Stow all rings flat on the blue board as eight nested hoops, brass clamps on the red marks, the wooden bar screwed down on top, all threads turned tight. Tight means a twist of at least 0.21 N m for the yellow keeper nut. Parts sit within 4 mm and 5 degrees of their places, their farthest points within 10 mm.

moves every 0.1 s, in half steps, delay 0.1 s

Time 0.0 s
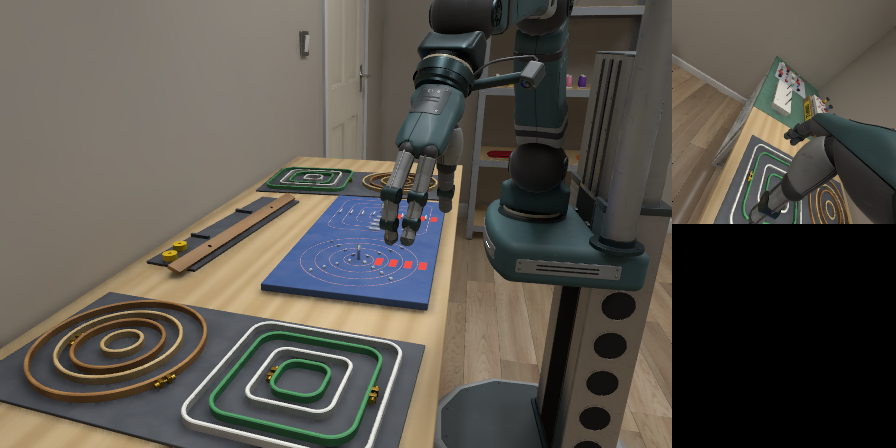C520 R523544379499600500446500416096t515488623i521606624m504606625e584485480

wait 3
Re499490498
R500502500e499484498
Re499480498
Re499478498
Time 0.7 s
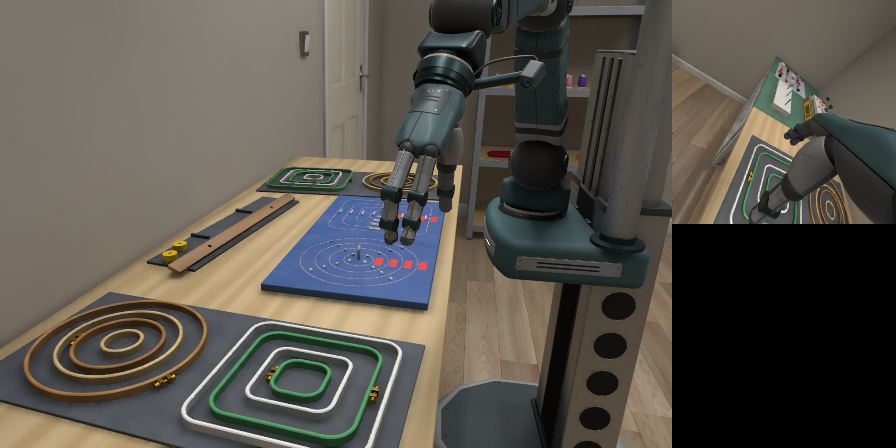C520 R523544379499600500446500416096t515488623i521606624m504606625e584483479

Re499472496
Re499470496
Re496468495
Re496466495
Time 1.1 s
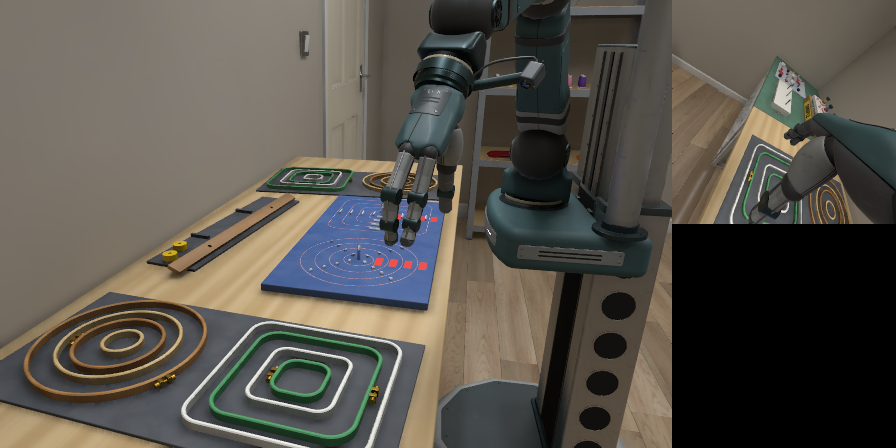C520 R523544379499600500446500416096t515488623i521606624m504606625e583478479

Re495464493
Re495464493
Re495464491
Re495464491
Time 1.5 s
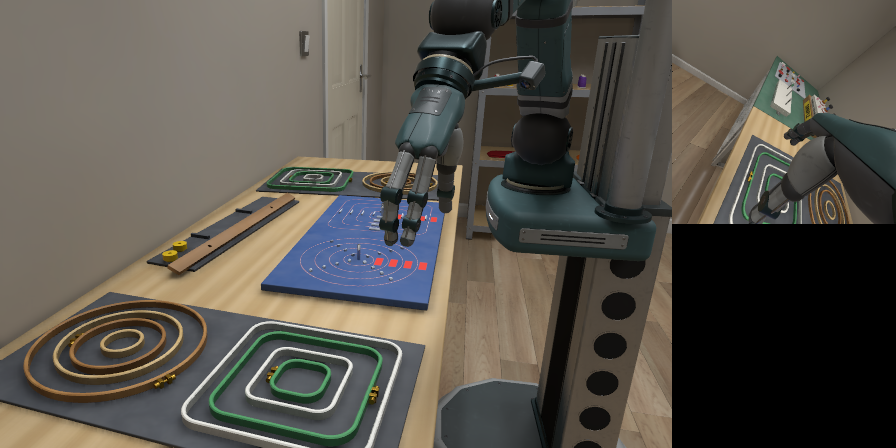C520 R523544379500600500446500416096t515488623i521606624m504606625e582470477

Re495464491
Re495464491
Re494466490
Re494468490
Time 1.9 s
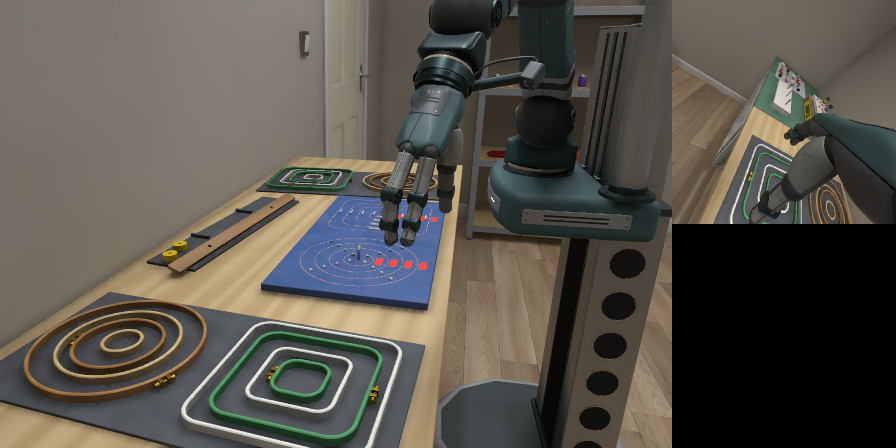C520 R523544379500600500446500416096t515488623i521606624m504606625e581463475

Re494468490
Re494468490
Re491468488
Re491468488
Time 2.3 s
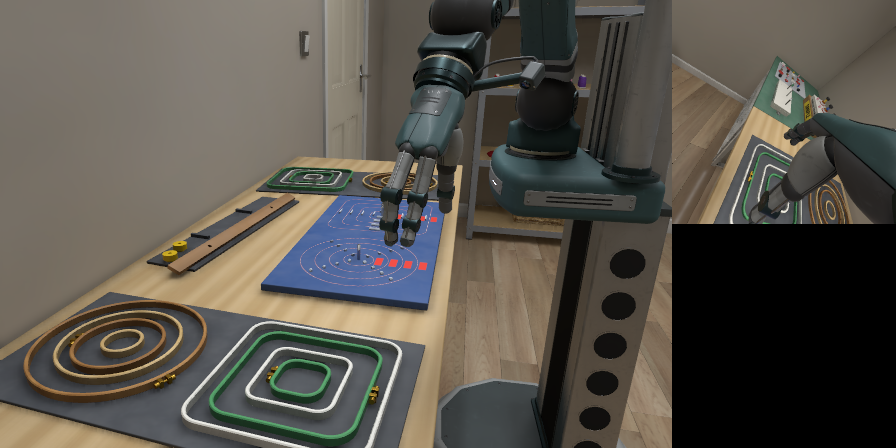C520 R523544379499600500446500416096t515488623i521606624m504606625e580456473

Re494472490
R500498500e495478491
Re495482493
hold
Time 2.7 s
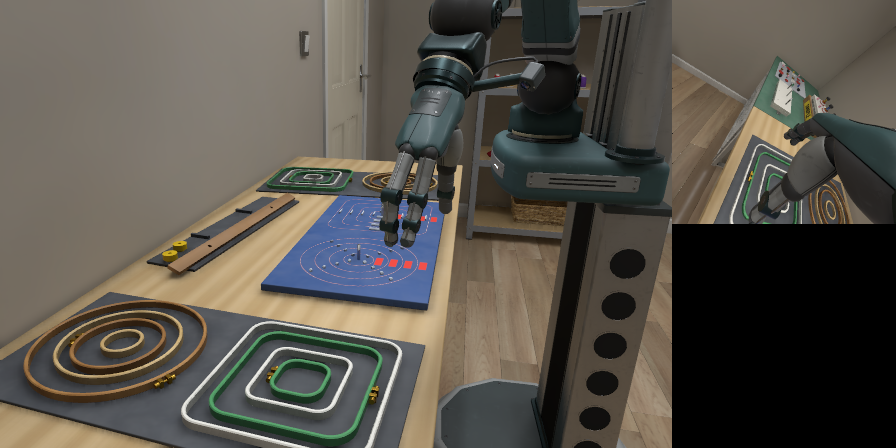C520 R523544379500600500446500416096t515488623i521606624m504606625e578450471

Re499492496
hold
hold
hold
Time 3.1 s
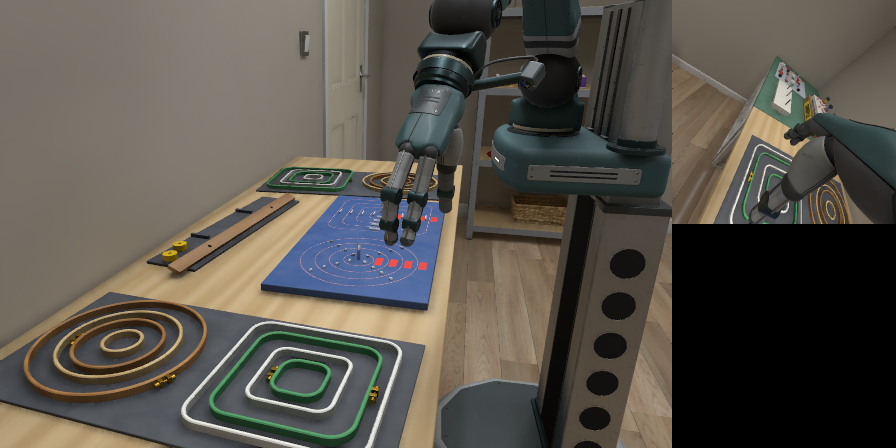C520 R523544379500600500446500416096t515488623i521606624m504606625e577448470

hold
R490504508500502500500t500506501i500494501m500493500
R479514519500506500500t500512501i500488501m500488500
R462530536500510500500t500512501i500486501m500488500
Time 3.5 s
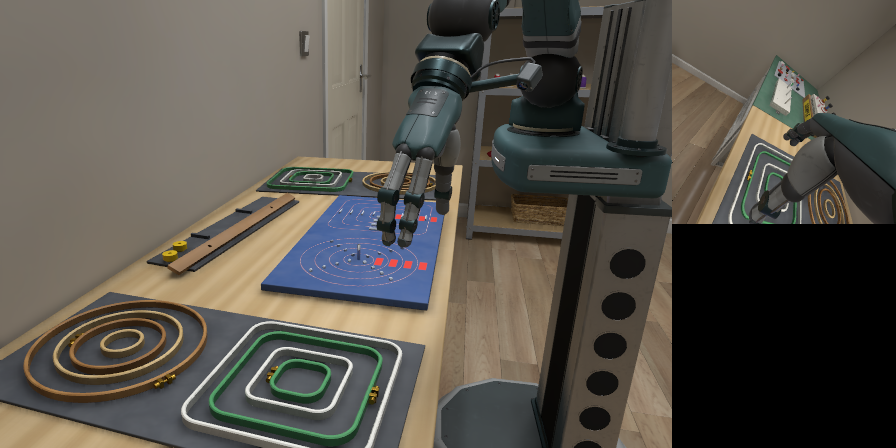C520 R522545380500600500445500416095t515492624i521601625m504602625e577448470

R447540551502514499500t500512500i500489500m500488500
R438548561502516499500t500512500i500489500m500488500
R435552566502516499500t500512500i500489500m500488500
R435554570502518499500t500512500i500489500m500488500
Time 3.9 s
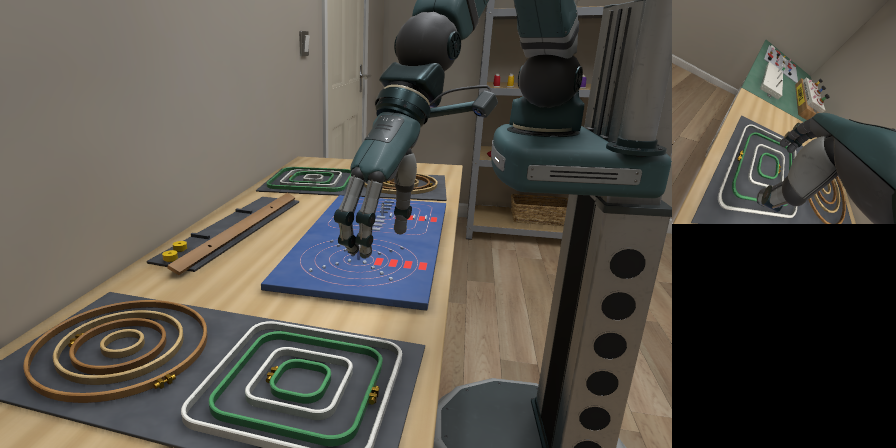C520 R512553389500600501438501422067t515505624i521587626m504588625e572450471

R436552574502518499500t500511500i500488500m500488500
R440554577500518500500t500510500i500488500m500488500
R444554577500518500500t500509500i500487500m500488500
R447550574502518499500t500510500i500489500m500488500
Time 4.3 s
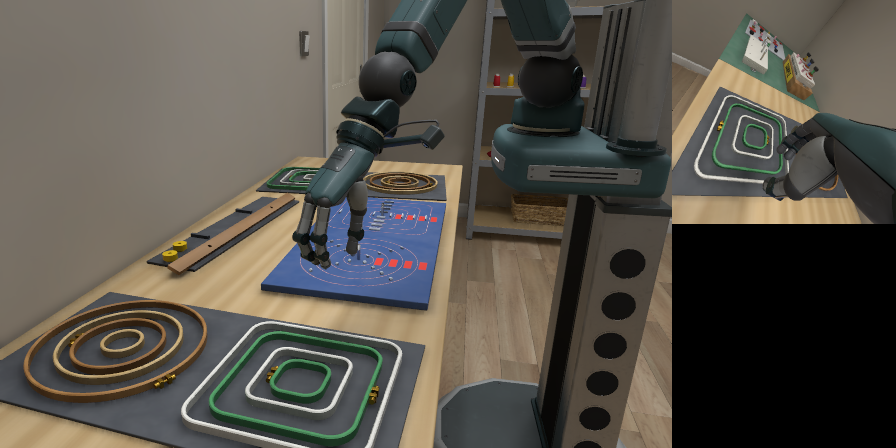C520 R498566406502600501427502432035t515520625i521570626m504571625e564453472

R454544569502516499500t500510500m500495500
R467534553502512499500t500503500i500498500m500498500
R480522536t501507498i500493498m500496499
R488510518t500503500i500499500m500497500
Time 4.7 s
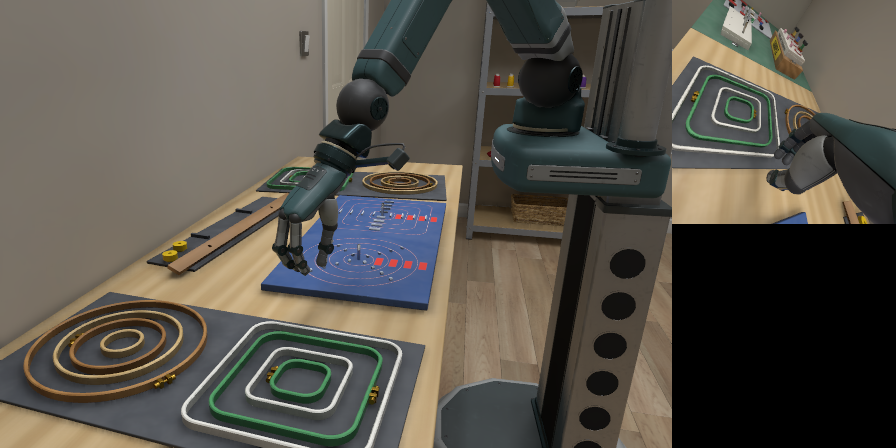C520 R489575418503600502420504439018t515529625i521562626m504564626e557457475

R496502506500502500500t501509498i500494498m500497499
Rt499501500i500502500m500500501
Rm500501500
Rt499497501m500501500
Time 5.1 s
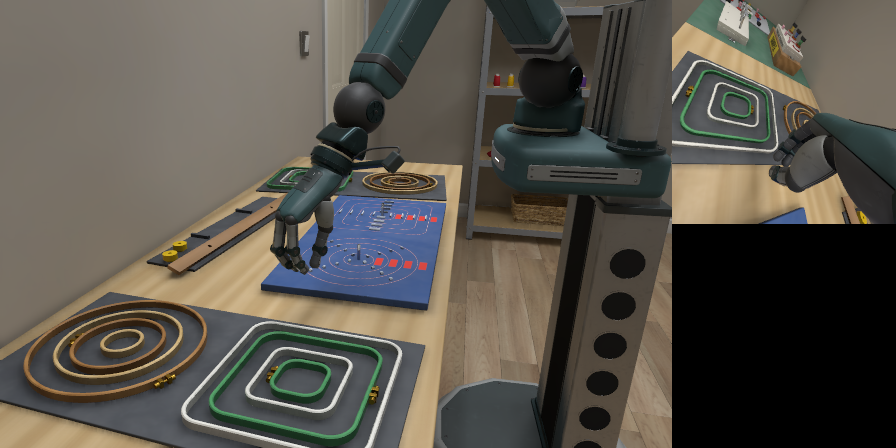C520 R488576420503600502420504440009t515535623i521558624m504561625e556458475

B499500497
B498500491
B496500483
B494500476
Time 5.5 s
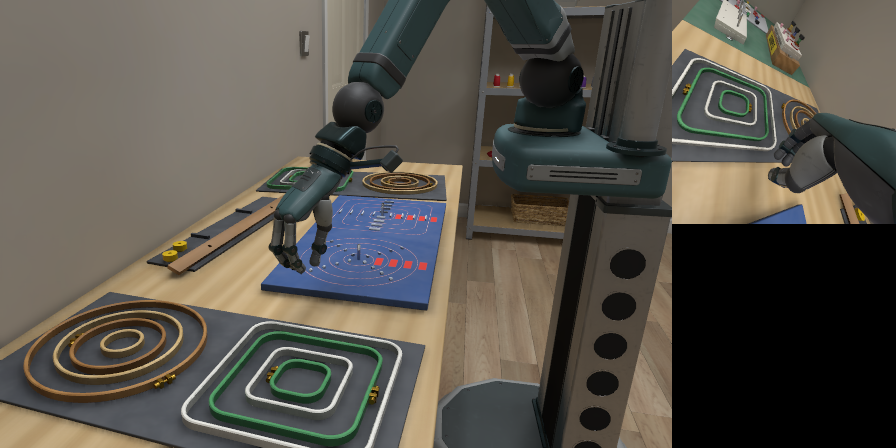C520 R488576421503600502419504441013t515533624i521560625m504561625e556458476

R499500503 B492500470
B491500464
B490500457
B488501451
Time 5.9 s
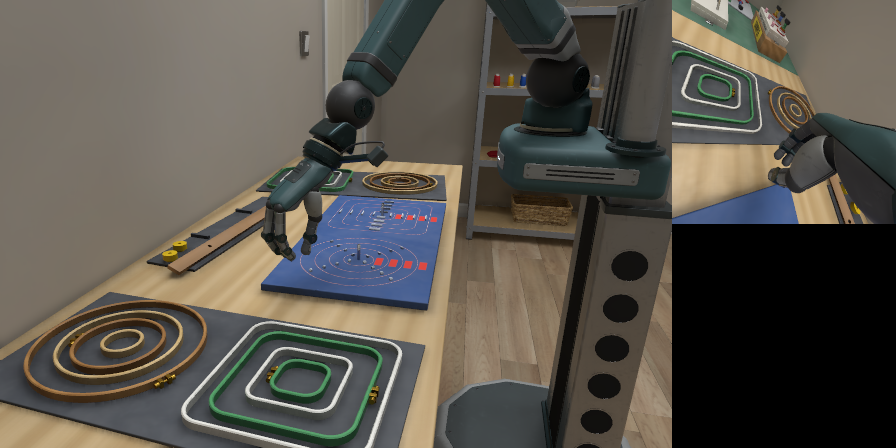C520 R483576434503600502414504450013t515533624i521560625m504561625e556458481

B487501446
R501498502 B485501442
B484501438
B483501432
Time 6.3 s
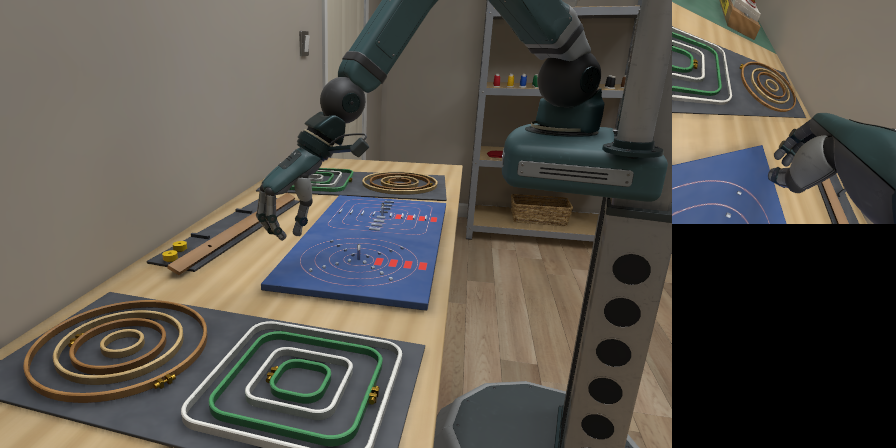C520 R478576457503600501407504465013t515533624i521560625m504561625e558458490

B482501428
B481501424
B481502421
B480502418
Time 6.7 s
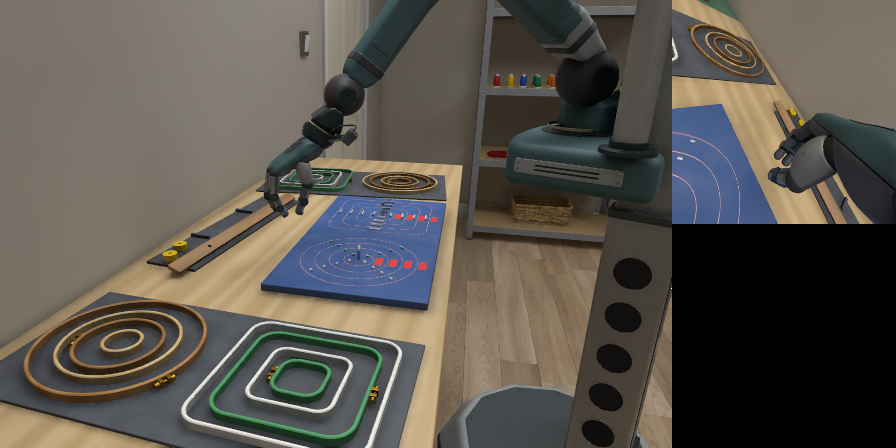C520 R478575486504600501401504486013t515533624i521560625m504561625e563458501

R499500503 B479502418
B479502417
B479502416
B479502414
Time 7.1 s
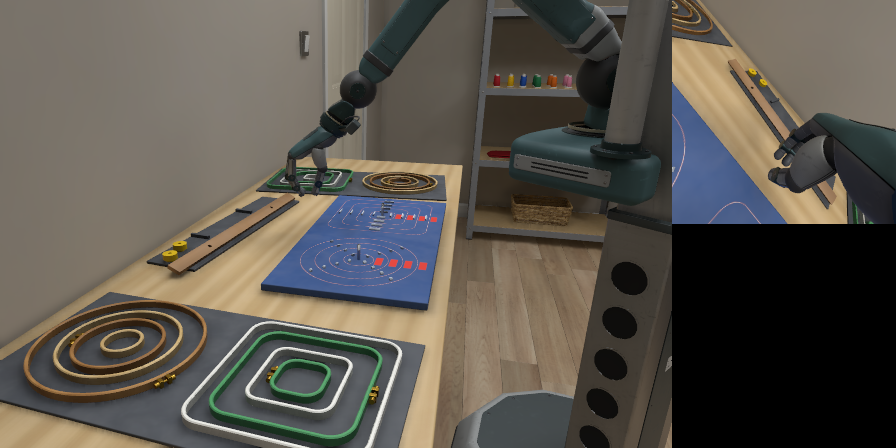C520 R483575516504600500400504508013t515533624i521560625m504561625e571458513

B479502416
B479502416
B479502417
B480502419
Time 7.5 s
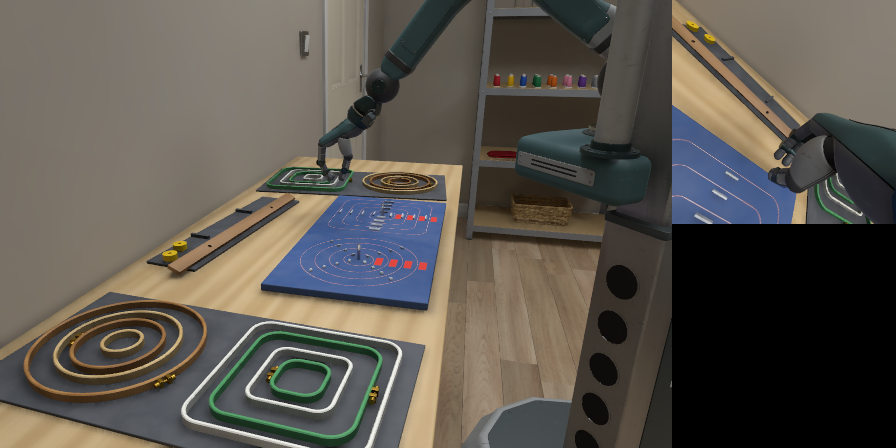C520 R501575551503600499407504536013t515533624i521560625m504561625e582458522

B480502421
B481502425
B482502428
B483502431
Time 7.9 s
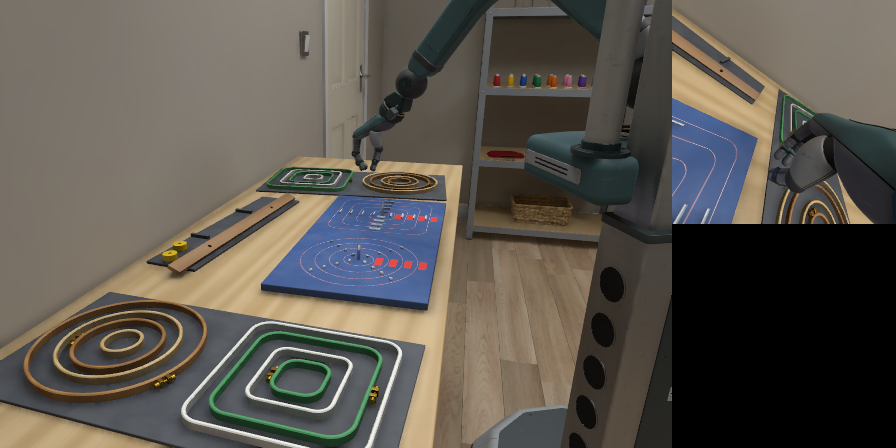C520 R519575573503600498416504555013t515533624i521560625m504561625e594458528

B484502436
R500500500 B485502441
B487501446
R500500500 B488501451
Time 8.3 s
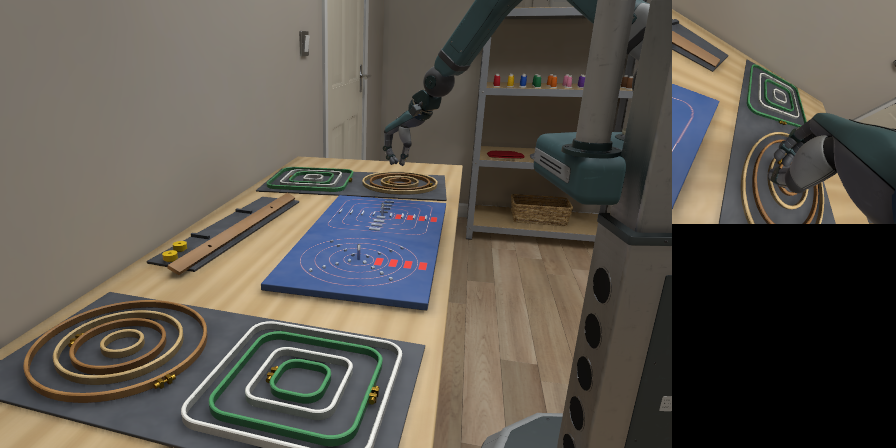C520 R543575590503600497430504571013t515533624i521560625m504561625e605458530

B490501456
B491501461
R500500500 B492501467
R500500500 B494501474
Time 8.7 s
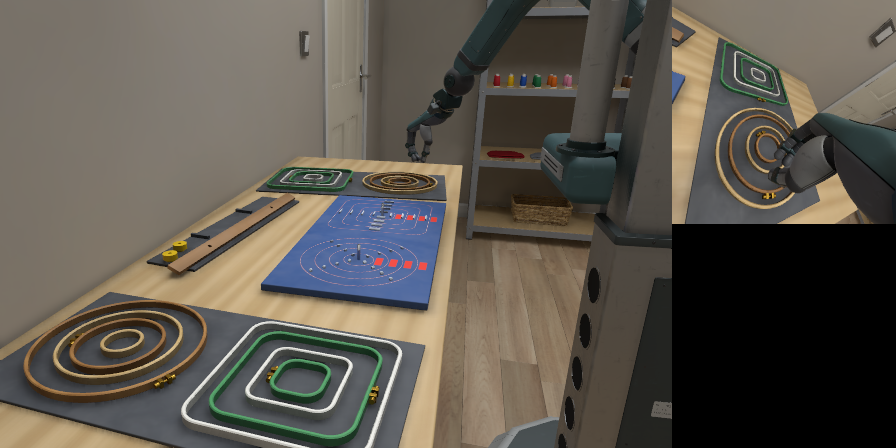C520 R558576598502600497440504580013t515533624i521560625m504561625e613458531

B496501481
R500500500 B497501488
R499500498 B498501494
B492501498
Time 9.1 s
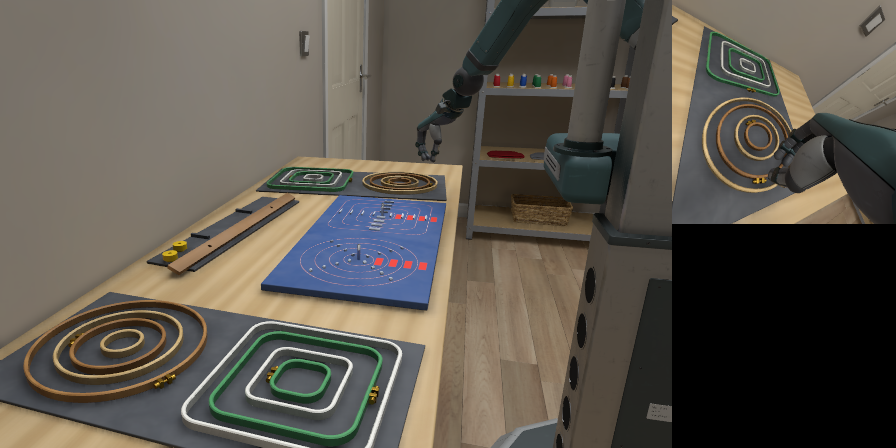C520 R564576601502600497444504582013t515533624i521560625m504561625e616458531

B478501500
B464501503
R498496494 B460500508
B468500509
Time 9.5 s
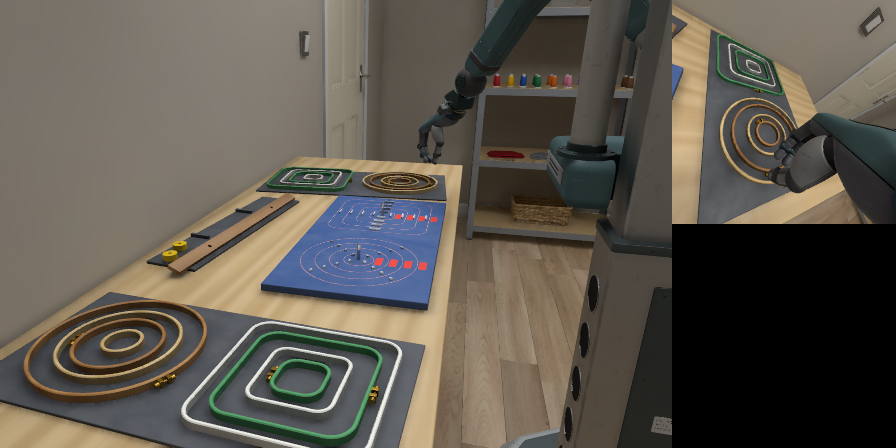C520 R563575591502600497445504583013t515533624i521560625m504561625e615458523

B483500508
hold
hold
hold
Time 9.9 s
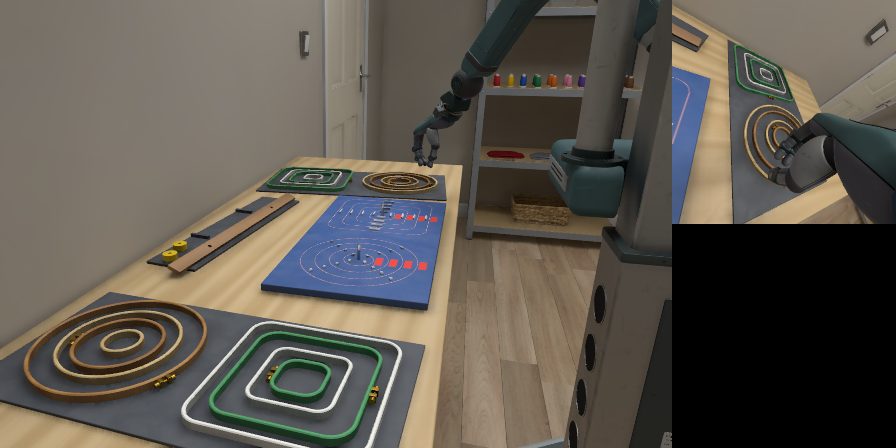C520 R559575583502600497443503582013t515533624i521560625m504561625e612458514

hold
hold
hold
hold
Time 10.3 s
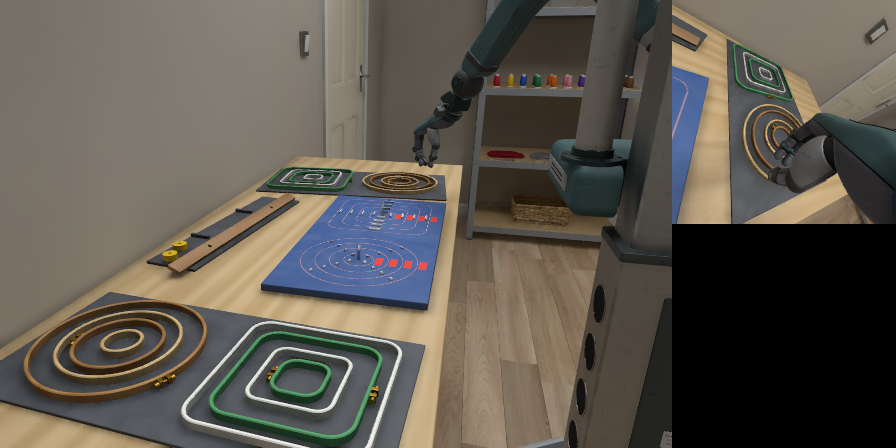C520 R559576584502600497443504582013t515533624i521560625m504561625e612458514

hold
hold
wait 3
R501512502
R500526506
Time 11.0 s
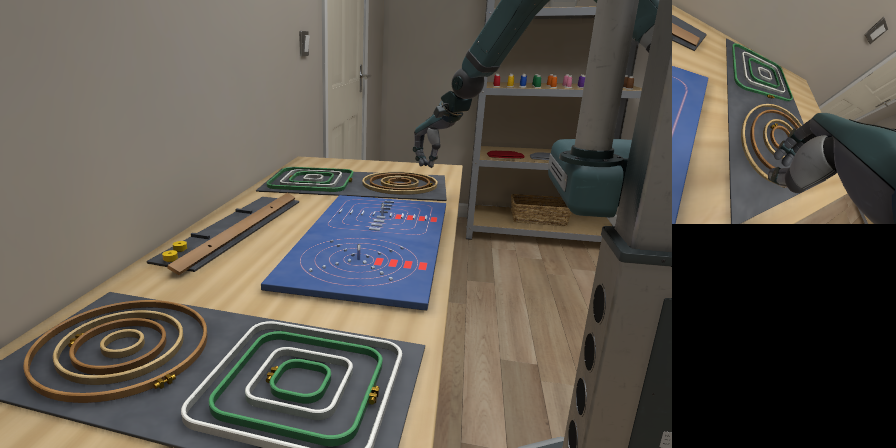C520 R560576584502600497443504582013t515533624i521560625m504561625e612458514

R502548512501502502500
R504562516
R502562512503502501500
R502552506
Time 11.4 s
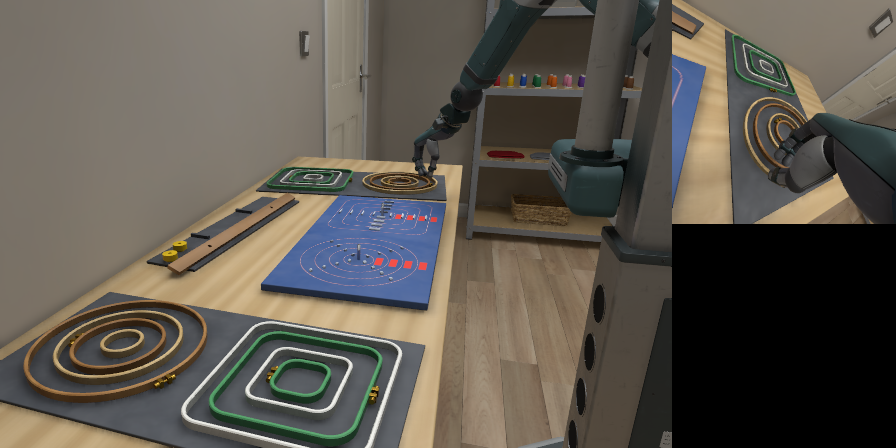C520 R560585586502600497444503583013t515533624i521560625m504561625e610464519

R504538499
R505526496
R506516493
R505510492
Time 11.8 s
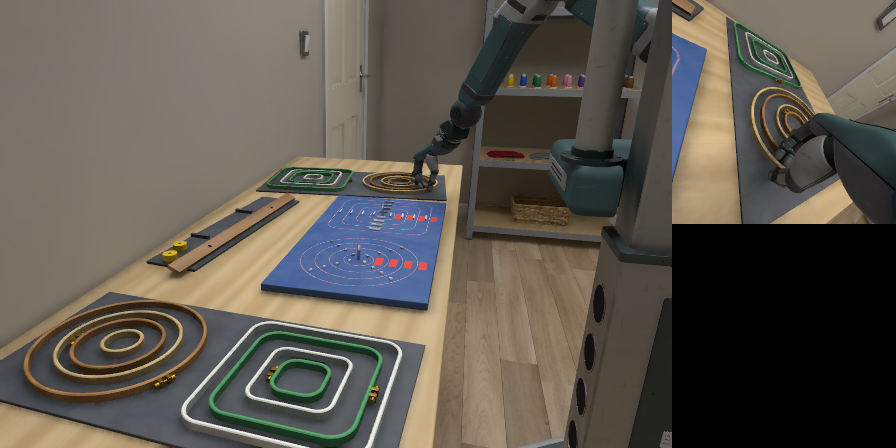C520 R560594587501600498445502583013t515533624i521561625m504561625e608469522

R504508494
hold
hold
Rt500505500i500497500m500496500
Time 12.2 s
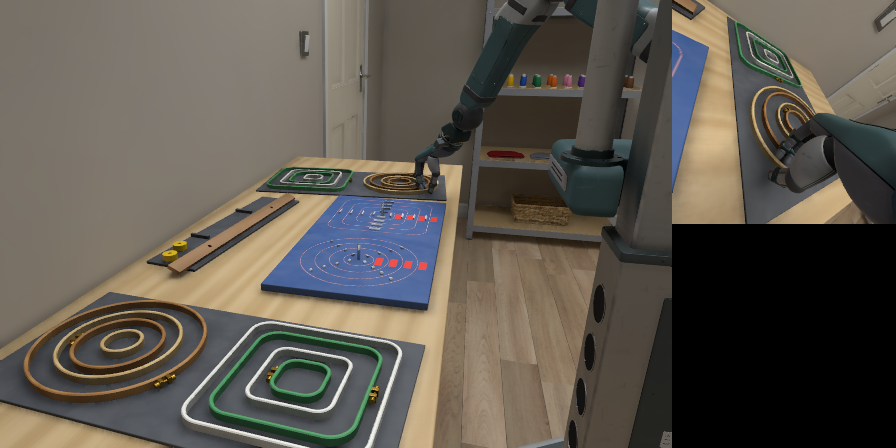C520 R561594586501600499445501583013t515533624i521561625m504562625e608469522

hold
Rt500505500i500496500m500496500
Rt500504500i500496500m500496500
Rt500504500i500496500m500496500
Rt500505500i500496500m500496500
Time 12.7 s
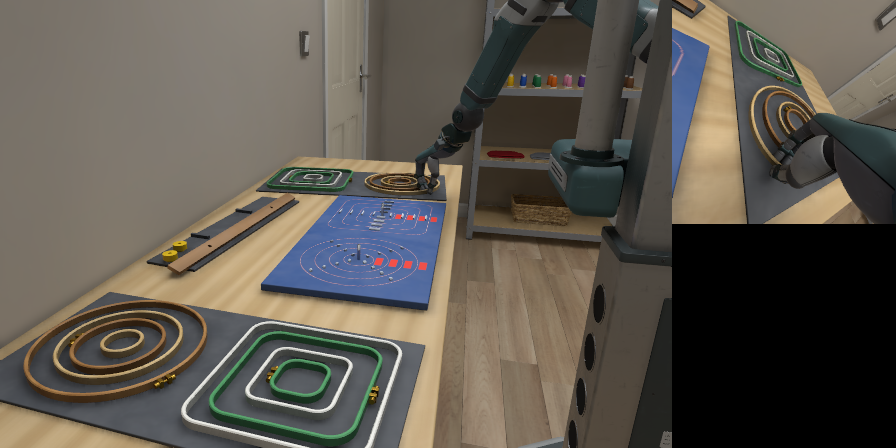C520 R561595586501600499445502583005t515537625i521557625m504557625e608469523

Rt500501500i500498500m499500500
Rt501507498i500497499m500499499
Rt502513495i499493497m500497498
Rt502517493i499491496m501495497
hold
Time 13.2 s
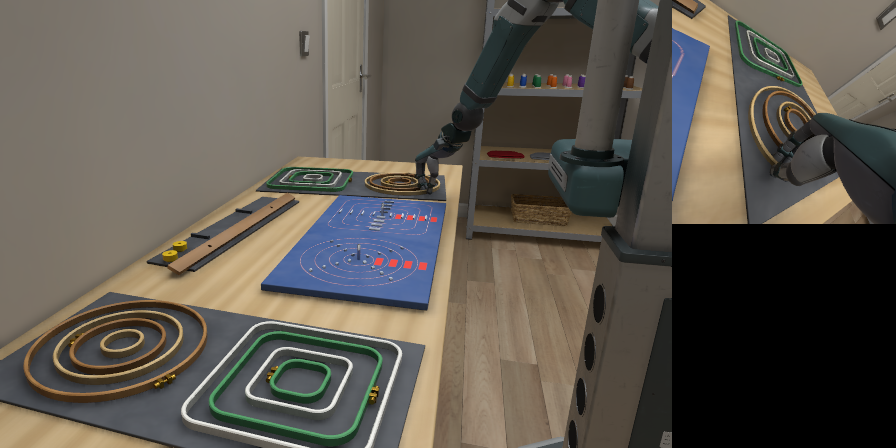C520 R561595586501600498445502583001t515539624i521555625m504556625e608469522

Rt502516494i499490496m500494498
R500498500503500501500
R500488500505500502500
R499474503506500504500
R498460505508500505500
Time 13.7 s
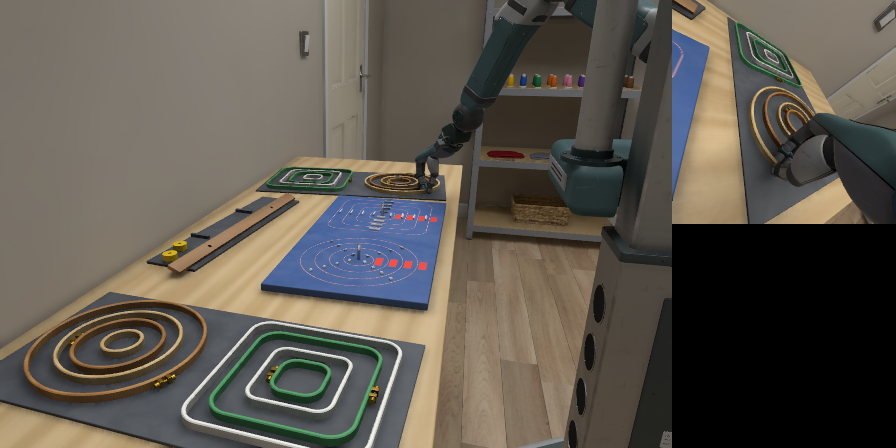C520 R561594586500600500444500583000t515540624i520554625m504555625e608469522

R498444505508500505500
R497424503506500504500
R497412503506500504500
R497412503506500504500
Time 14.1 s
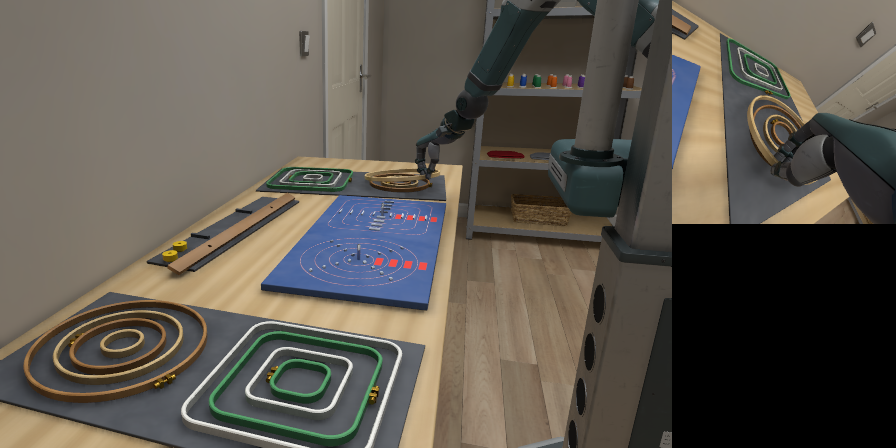C520 R560585587497600505445494583000t515540624i520555625m504555626e611462518

R499428503
R499452503503500501500
R499474503
hold
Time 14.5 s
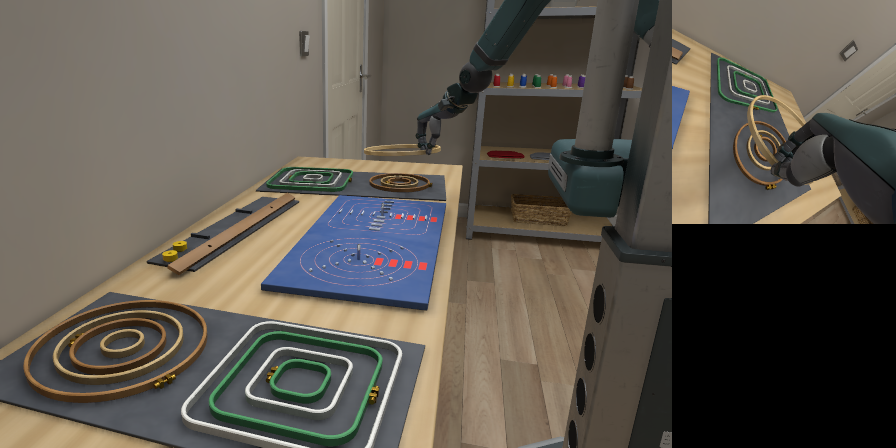C520 R560567588494599509445490583000t515540624i520555625m504555626e615454511

R500498500
Rt501515495i500489496m501493497
hold
hold
